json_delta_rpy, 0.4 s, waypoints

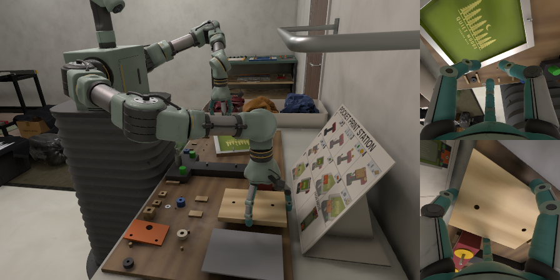R 615 -313 52, 5 0 -100, -100 0 -5, 140, tips 0 -68 149, 75 33 145, -76 33 145. L 417 178 140, 0 0 -100, 34 -94 0, 39, tips 0 27 147, 24 -14 146, -24 -14 146. Base. Camera 623 -947 521, -21 90 -39, 98 21 -6

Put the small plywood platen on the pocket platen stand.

{"right": {"position": {"x": -16.7, "y": 28.2, "z": 70.7}, "rotation": {"roll": 0.0, "pitch": 0.2, "yaw": 0.0}, "grip": 0.88, "thumb": {"thumb_x": 0.0, "thumb_y": 1.1, "thumb_z": 0.2}, "index": {"index_x": -30.0, "index_y": -6.0, "index_z": 6.0}, "middle": {"middle_x": 30.0, "middle_y": -6.8, "middle_z": 6.0}}, "left": {"position": {"x": -0.9, "y": 0.1, "z": 0.5}, "rotation": {"roll": 0.0, "pitch": -0.1, "yaw": 0.0}, "thumb": {"thumb_x": 0.0, "thumb_y": -0.3, "thumb_z": 0.0}, "index": {"index_x": 0.1, "index_y": 0.0, "index_z": -0.1}, "middle": {"middle_x": -0.1, "middle_y": -0.1, "middle_z": 0.0}}}
